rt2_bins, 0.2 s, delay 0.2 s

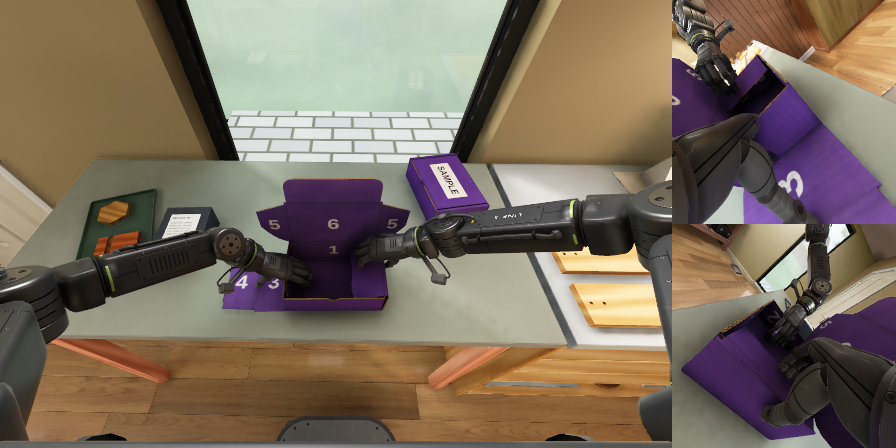R 471 -87 926, 19 23 -96, 1 97 23, 47, tips 12 6 104, 18 65 106, 4 65 105, -10 66 102, -23 72 93. L 444 128 865, 2 -1 -100, -2 100 -1, 81, tips 13 22 96, 18 -101 97, 4 -103 96, -10 -103 94, -24 -99 77. Base. Head 0 52. Camera 124 -1 1522, 62 0 -79, 0 -100 0

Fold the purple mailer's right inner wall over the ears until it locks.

0 130 126 122 115 109 126 140 129 134 128 128 123 127 128 129 127 128 126 128 128 128 128 128 128 128 128 128 128 0 128 129 128 128 127 129 128 128 128 128 128 128 128 128 128 128 128 128 128 128
